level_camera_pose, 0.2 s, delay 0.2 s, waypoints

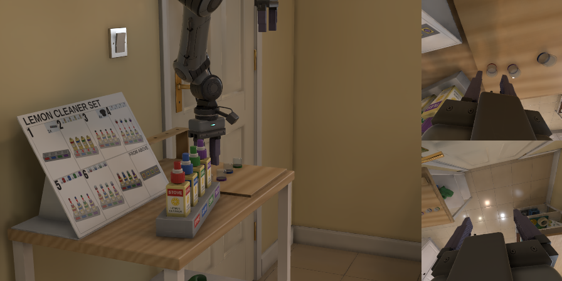R 203 96 2367, 0 100 0, 43 0 90, 94. L -15 432 1735, 0 100 0, 75 0 66, 42. Base. Camera 505, 0 21 98, 100 1 0
R551524842500600500543500590094 L496608684500600500575500566042 B500500500

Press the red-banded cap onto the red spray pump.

L496616684500600500575500566042
